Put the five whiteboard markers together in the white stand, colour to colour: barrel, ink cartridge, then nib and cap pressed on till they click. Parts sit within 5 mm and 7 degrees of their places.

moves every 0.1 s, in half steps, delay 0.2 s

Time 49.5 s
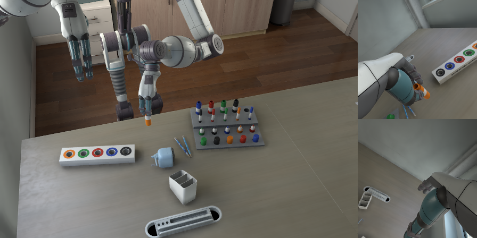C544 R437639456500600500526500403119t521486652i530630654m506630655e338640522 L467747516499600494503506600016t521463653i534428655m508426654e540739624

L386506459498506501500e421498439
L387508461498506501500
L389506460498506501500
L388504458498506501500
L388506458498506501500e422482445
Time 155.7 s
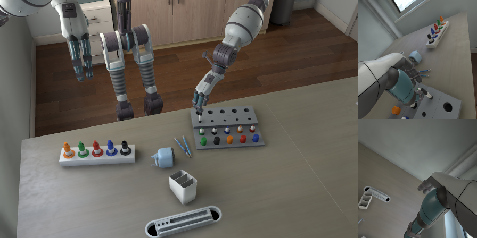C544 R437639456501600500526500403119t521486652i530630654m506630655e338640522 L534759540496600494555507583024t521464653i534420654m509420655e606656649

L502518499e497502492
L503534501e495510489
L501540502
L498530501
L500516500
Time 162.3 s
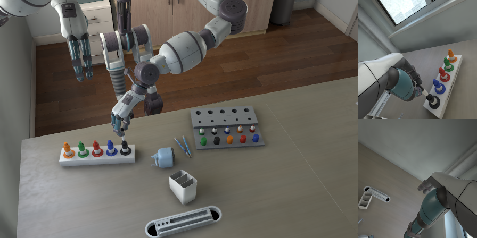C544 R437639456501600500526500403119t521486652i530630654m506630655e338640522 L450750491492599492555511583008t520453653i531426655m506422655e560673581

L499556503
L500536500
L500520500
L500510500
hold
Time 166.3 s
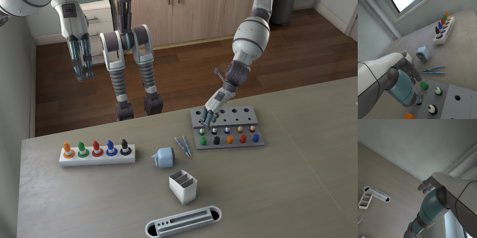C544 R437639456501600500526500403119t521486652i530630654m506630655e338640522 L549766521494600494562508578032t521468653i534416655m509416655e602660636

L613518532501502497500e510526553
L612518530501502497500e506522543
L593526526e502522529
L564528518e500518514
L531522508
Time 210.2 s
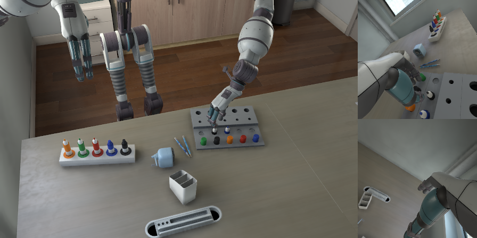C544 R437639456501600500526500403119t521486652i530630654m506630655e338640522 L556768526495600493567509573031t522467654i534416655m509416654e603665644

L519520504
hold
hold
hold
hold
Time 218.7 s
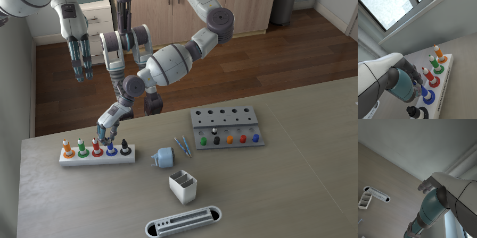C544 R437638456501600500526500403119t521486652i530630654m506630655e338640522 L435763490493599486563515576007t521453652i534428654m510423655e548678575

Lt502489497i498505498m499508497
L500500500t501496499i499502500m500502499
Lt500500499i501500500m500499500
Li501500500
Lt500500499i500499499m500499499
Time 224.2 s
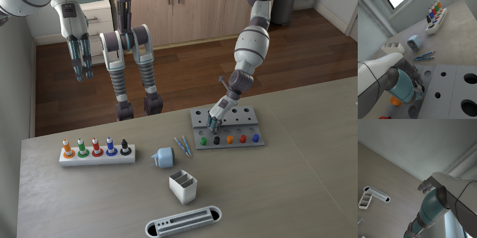C544 R437639456501600500526500403119t521486652i530630654m506630655e338640522 L550783527495600494564507577012t522460653i534429655m509427655e600669638

Lt501483495i498506497m499509497
Lt502483495i498507496m499510496
Lt502483495i498509497m499512495
Lt502481494i498510496m499513494
Lt502479493i498511496m499515493
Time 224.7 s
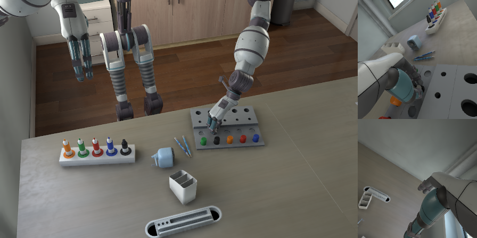C544 R437639456501600500526500403119t521486652i530630654m506630655e338640522 L550783527495600494564507577009t521458652i533431654m509427655e600670638

L501488502
L501466502
L494438499i498510496
L480414491t502482494i498509497m499513494
L456412483t501487496i498506498m500511495e506434480
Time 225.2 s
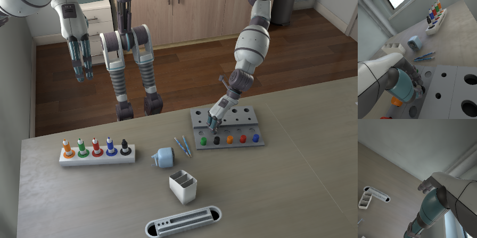C544 R437639455501600500526500403119t521486652i530630654m506630655e338640522 L550779527495600494564507577008t521457652i534431654m509428655e601666639

L429428474502498499500t501485495i498507497
L408452469t501483494i498508496m499513493
L398470463t502480493i498510496m499514493
L395480463t502479493e467470419
L394484464501498502500t501486496i499507498m499512494e462480419
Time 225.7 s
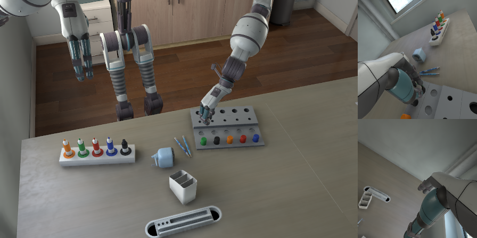C544 R437639456501600500526500403119t521486652i530630654m506630655e338640522 L535762522496600495563507578008t522457652i533431654m509428655e600652627

L392484465t501487496e461494425
L392486465i499506498e462512434
L392486462e461524439
L394484461498498501500e458528442
L394486464e455530441
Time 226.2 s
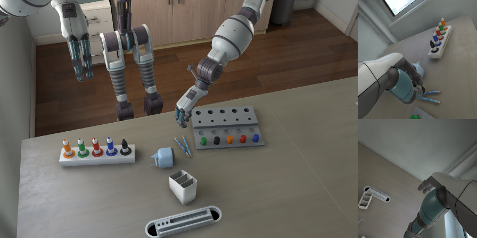C544 R437639456500600500526500403119t521486652i530630654m506630655e338640522 L508758512495600496562506578008t522458652i534431654m508428655e590652609

L393488467t500485495i498507497e452530440
L394486464499498498500t500487496i498506498e447530439
L394484461e442526440
L392484462498498501500t500485496e437522438
L392488465t501483495i499508497m500513493e435522440
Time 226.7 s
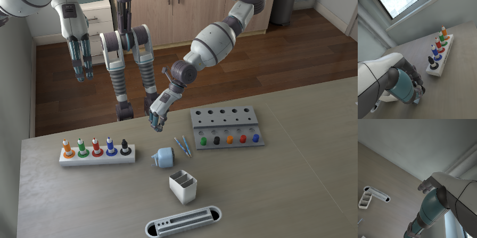C544 R437638456501600500526500403119t521486652i530630654m506630655e338640522 L481754502496600495561506579008t522458652i533431654m508428655e577658593

L396490464498498501500t501481493i498509496m500514492e432520442
L400494467t501482494m499513493
L417500470t500480493
L442512480t500479493m499513494
L470514491i499509497
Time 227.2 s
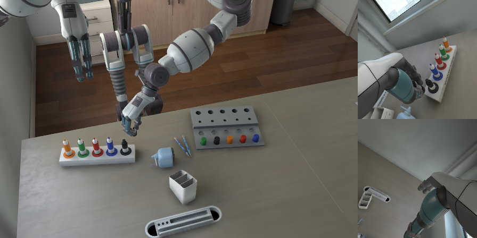C544 R437638456501600500526500403119t521486652i530630654m506630655e338640522 L456752493496600495560507580007t522458653i533431654m509429654e560663579

L491508497t499485495i499506498m500510495
Lt499486495i499505498m499510495
hold
hold
L497504499498498497500
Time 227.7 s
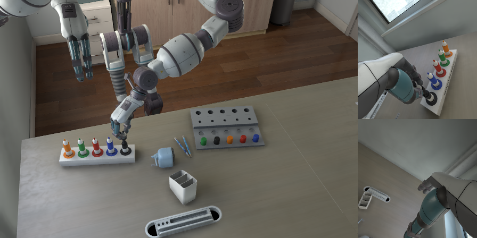C544 R437638456501600500526500403119t521486652i530630654m506630655e338640522 L450754491495600495560507580008t522458653i533431654m509429654e557666577

L496508500496498493500
L496518500
L498524501e493510497
L502528499
L500524500
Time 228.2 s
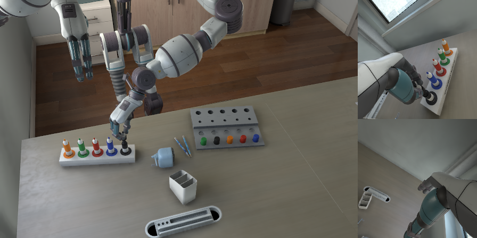C544 R437639456501600500526500403119t521486652i530630654m506630655e338640522 L449756491498600493559507580008t522458653i533431654m509430654e556668577

L500520500
L500516500
hold
L500504500
hold
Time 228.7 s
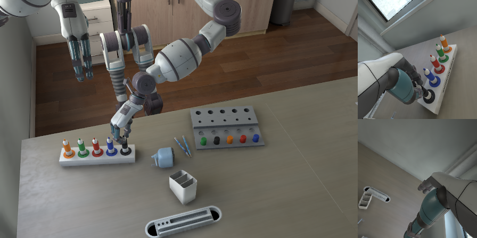C544 R437638456501600500526500403119t521486652i530630654m506630655e338640522 L449762491498600493559507580008t522458653i533431654m509430654e555671577

hold
L500508500t498485496
L500518500
L500524500t498484495
L501530502t498481494i499506498m499511495
L503534501t502478493i498509497m499510497
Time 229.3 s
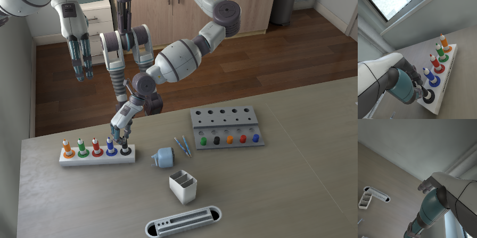C544 R437638456501600500526500403119t521486652i530630654m506630655e338640522 L449762491498600492559507580008t522459653i533432654m509430653e554672577

L503536501t502477492m499511496
hold
L504532502
L504516502
L503502501
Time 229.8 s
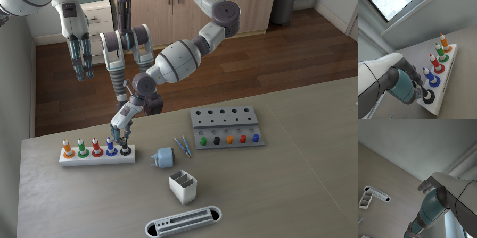C544 R437639456500600500526500403119t521486652i530630654m506630655e338640522 L449763491498600491559508580007t522458652i533432654m508430652e554672577

L502500499502500499500
L502500499
hold
hold
Lt501484495i499507497m500508497
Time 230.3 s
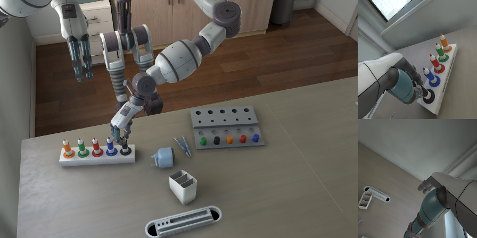C544 R437639455501600500526500403119t521486652i530630654m506630655e338640522 L449762491498600492559507580007t522458653i533431654m508429654e555672577

Lt500492498i500504499m500504499
L500500500t499500500i499500500m499500500
Lt499500500i499500500m500499500
Lt500500499i500499500
Lm500499500
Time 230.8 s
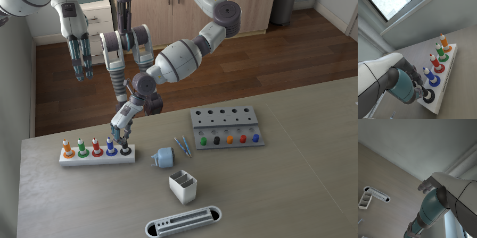C544 R437638456501600500526500403119t521486652i530630654m506630655e338640522 L449762491498600492559507580010t522459653i533430654m508429654e555672577

Lt500501500i500499500m500499500
Lt500505500i499495500m500494500
Lt500509501i500486500m501489500
Li500485499m501488500
Lt500504500i501492500m500494500
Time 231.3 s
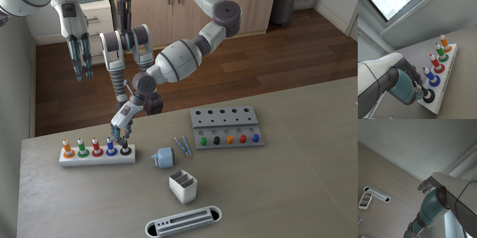C544 R437638456501600500526500403119t521486652i530630654m506630655e338640522 L449762491499600492559507580017t522463653i533426655m508424654e555672577

Lm500499500
L500496500t499501500i500500501m500499501e498490497
L500474500t499503500i500498500m500497500e502476496
L500446500m500497500e509460496
L503414501t500502500i500498500e517442496
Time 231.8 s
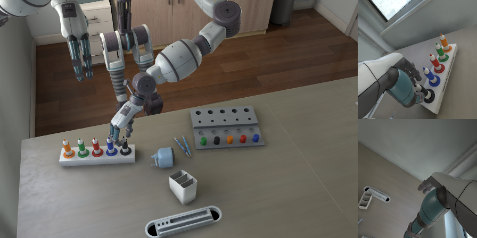C544 R437638456501600500526500403119t521486652i530630654m506630655e338640522 L449761491499600492559507580034t521469653i534415655m509415655e555670577

L511400502e524430501
L545412507e542432518
L581444515e561448539
L607486519e573472555
L617512520e572486561
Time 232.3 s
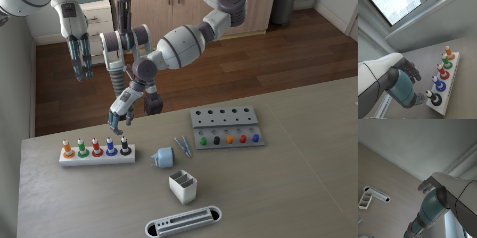C544 R436638456501600500526500403119t521486652i530630654m506630655e338640522 L455741492499600492559507580038t521471653i534413655m509413654e564655580

L620534520503500501500e566496562
L617536520e561496561
L615536519501500502500e555494560
L613538520e551492557
L615536519501500502500
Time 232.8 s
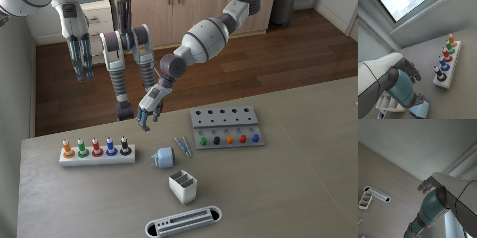C544 R437638456501600500526500403119t521486652i530630654m506630655e338640522 L483745497498600492559507580038t521471653i533413655m509413654e580653596

L616536518503500501500
L617538520
L616536521
L616536521e533506555
L615536519e531518556
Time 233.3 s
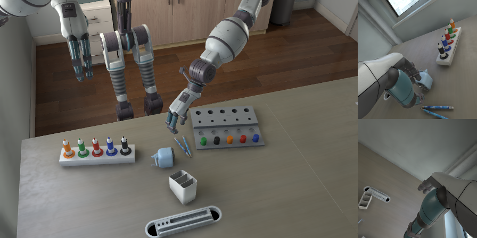C544 R437638456501600500526500403119t521486652i530630654m506630655e338640522 L512754503497600493560507580038t521471653i533413655m509413654e591652610

L615536519501500502500e528532558
L616540521e526546562
L616536518e521548562
L615538519e515548557
L610542520e511548547
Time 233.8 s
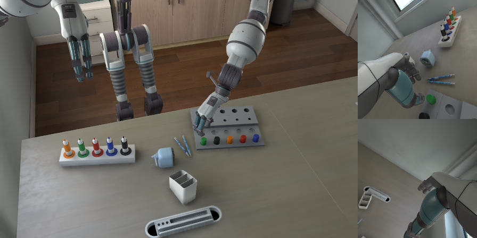C544 R437638456501600500526500403119t521486652i530630654m506630655e338640522 L541763508496600494559507580038t521471653i533413655m509413654e597661625

L602542518e506544539
L572542513e501538523
L547532506500500500500
L519522504
hold
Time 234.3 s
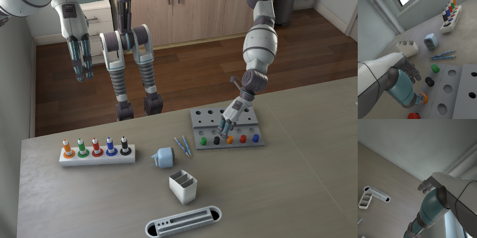C544 R437638456501600500526500403119t521486652i530630654m506630655e338640522 L565773513496600494560507580038t521471653i533413655m509413654e599671634

hold
hold
hold
hold
L501520497t500498500i500502500m500501500
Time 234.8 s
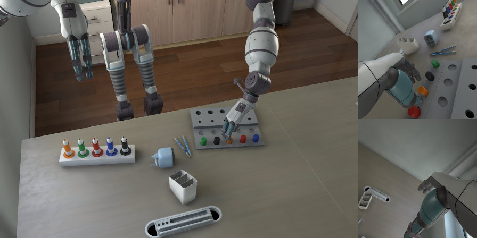C544 R437639456501600500526500403119t521486652i530630654m506630655e338640522 L566775513496600494560507580038t521471653i533413655m509413654e598672634

L501538497t500495500i500505500m500505500
L499546498i500505500
L502530496t500496500i500505500m500505500
L500516500t500496500i500505500m500505500
Li500506500m500505500
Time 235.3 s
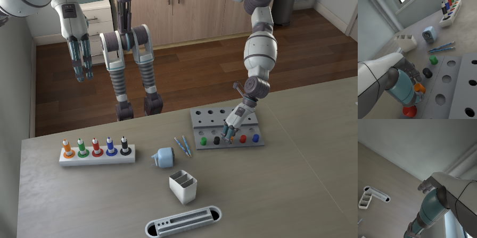C544 R437639455501600500526500403119t521486652i530630654m506630655e338640522 L566782513495600495560507580028t521466653i533418655m509418654e596677633

Lt500497500i500506500m500505500
L500500500t500496500i500506500m500505500
Lt500501500i500501500m500505500
Lt500496499i500503499m500502499
Lt501486496i499507497m500505497
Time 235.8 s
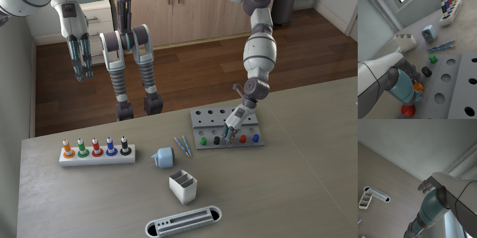C544 R437638456501600500526500403119t521486652i530630654m506630655e338640522 L566783513496600494560507580019t521464654i534425655m509424655e596677633

Lt502481495i499509497m500506497
hold
Lm499507497
Lt502483495i498509497m499508497
Lt502482495
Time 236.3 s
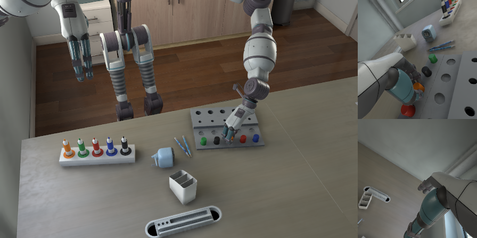C544 R437639456501600500526500403119t521486652i530630654m506630655e338640522 L566783513496600494560507580016t522462653i534426654m509425654e596678633

hold
L500486500t502481494i498510497m500508496
L500462500m500509496e511468502
L492432498t502480494
L475410495i498511496
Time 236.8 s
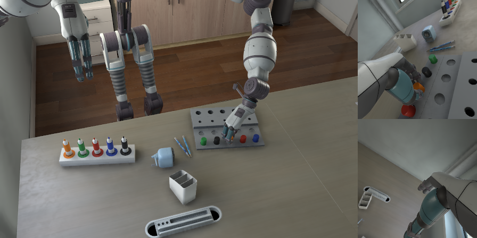C544 R437639456501600500526500403119t521486652i530630654m506630655e338640522 L566780513496600494560507580016t522461653i534426655m509425654e597675633

L449412495t502479493
L421428489t502478493i497512496m499510496e505442478
L399454487t503477492e496448460
L388472482e485456448
L385482484e479462442
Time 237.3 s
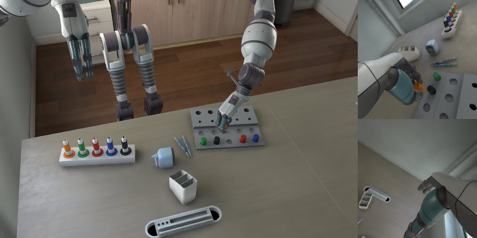C544 R437638456501600500526500403119t521486652i530630654m506630655e338640522 L552762511496600494560507580016t522461653i534426655m508425654e599661630

L385480484
L384484486
L384484486
L384484482e463476431
L383484485e461486435
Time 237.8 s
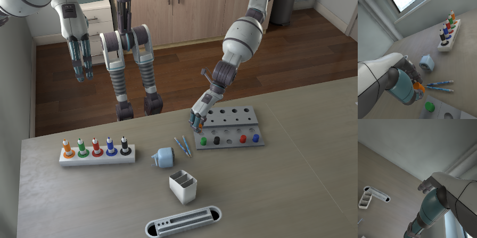C544 R437639456500600500526500403119t521486652i530630654m506630655e338640522 L523757506496600494560507580015t522461653i534426655m508425654e593652615

L383484485e461502439
L384484486e461516447
L385484484
L385482484
L385484484e448526445
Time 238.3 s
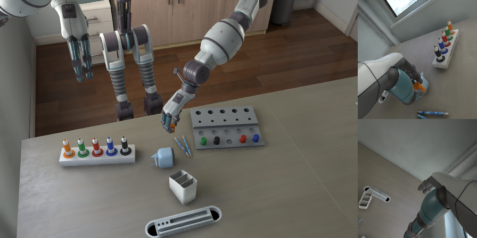C544 R437639456501600500526500403119t521486652i530630654m506630655e338640522 L494753502496600494560507580015t522461653i534426655m508425654e583653600

L383486485e444522443
L384484482500500500500
L385484484t501478492i498513495m500511495
L386484485e434520445
L384484486e429516446
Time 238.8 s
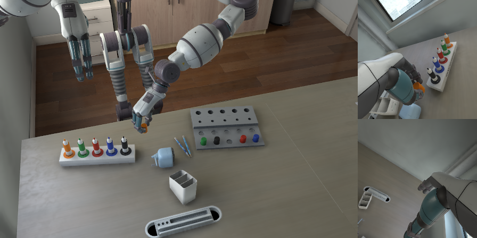C544 R437639456500600500526500403119t521486652i530630654m506630655e338640522 L465750497496600495559506580015t522461653i534426655m508425654e569659585

L383484485e424514444
L383484485e420514447
L385484484e418512450
L385484484e413510454
L385484484e410508456
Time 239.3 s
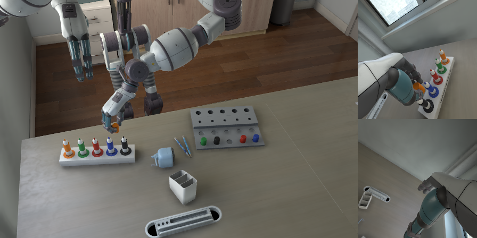C544 R437639456500600500526500403119t521486652i530630654m506630655e338640522 L436746493496600495559506580015t521461652i534427654m509425654e550662571

L384486486e406506458
L383484485e405512463
L384484482e406546475
L387494483e406588491
L393512485498500501500e402610503
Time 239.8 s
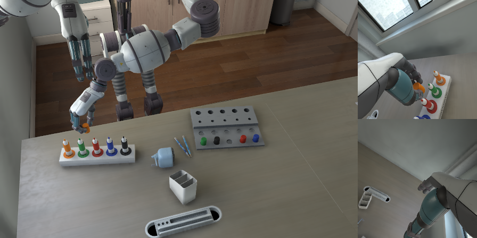C544 R437638456501600500526500403119t521486652i530630654m506630655e338640522 L407742488496600495559506580015t521461652i534427654m509425654e526666561

L417524489t503477493e417594511
L450532492e444578517
L479532497e473558517
Le490534511
hold
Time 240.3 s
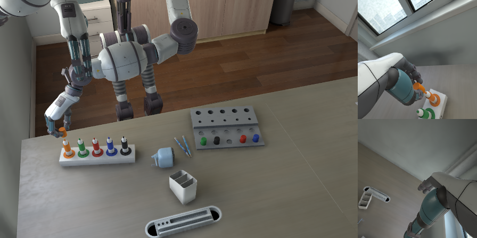C544 R436639456501600500526500403119t521486652i530630654m506630655e338640522 L389748486496600496559506580015t521461653i534427654m509425654e508687563

hold
hold
hold
L500500500
L500504500
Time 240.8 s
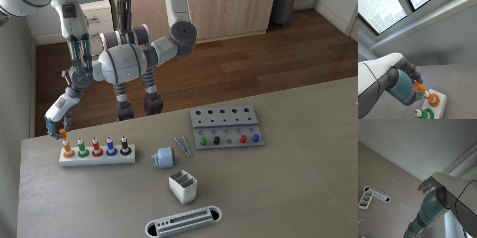C544 R437639456501600500526500403119t521486652i530630654m506630655e338640522 L389748486496600495559507580015t521461653i534427654m509425654e508688564

L498508501
L498516501
L498526501
L500536500
L500536500
